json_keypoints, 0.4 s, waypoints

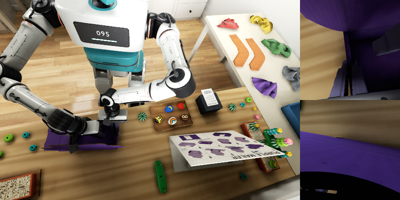R 489 -4 109, 3 30 -95, 12 -95 -30, 0. L 464 53 47, 43 4 -90, 9 -100 0, 8. Base. Camera 589 163 819, -41 8 -91, -5 99 11
{"right": {"points": [485.8, -40.2, 223.3, 488.0, 5.7, 112.0, 490.4, -13.2, 106.1]}, "left": {"points": [411.7, 48.3, 155.4, 465.0, 39.6, 47.3, 462.4, 67.3, 47.4]}, "base": [0.0, 0.0, 0.000]}

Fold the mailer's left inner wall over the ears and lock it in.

{"right": {"points": [492.6, 1.3, 191.2, 494.2, 56.0, 84.0, 496.5, 37.6, 76.5]}, "left": {"points": [415.9, 49.2, 140.3, 467.0, 41.9, 31.3, 464.6, 65.8, 31.3]}}
